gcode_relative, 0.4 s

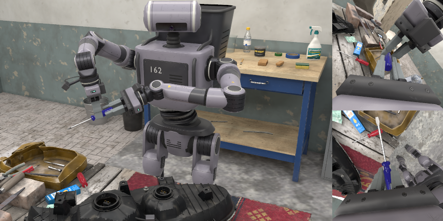R 543 -79 1130, -9 10 -99, -71 -70 -1, 21. L 518 -54 1136, 66 -68 -30, -51 -71 48, 19. Camera 1561 735 1655, -82 -43 -37, -45 89 -2

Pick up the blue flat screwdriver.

T1 G91 G1 X0.5 Y0.6 Z-0.6 A-0.2 B0.1 C-0.2 S40.2
T2 G91 G1 X-0.3 Y0.4 Z0.2 A0.0 B0.0 C0.0 S0.2
